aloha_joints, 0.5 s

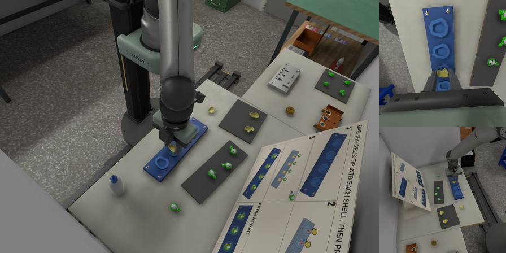R joints 44 32 -2 103 2 45 -137, 401 -369 41, 0 0 -100, 100 0 0, 28. Torso joints 463. Base. Camera 601 -662 636, -28 52 -81, 80 59 10
[0.769, 0.566, -0.035, 1.794, 0.028, 0.782, -2.386, 0.26, 0.463, 0.000, 0.000, 0.000]

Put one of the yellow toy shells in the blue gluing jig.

[0.770, 0.585, -0.033, 1.799, 0.029, 0.759, -2.385, 0.22, 0.463, 0.000, 0.000, 0.000]
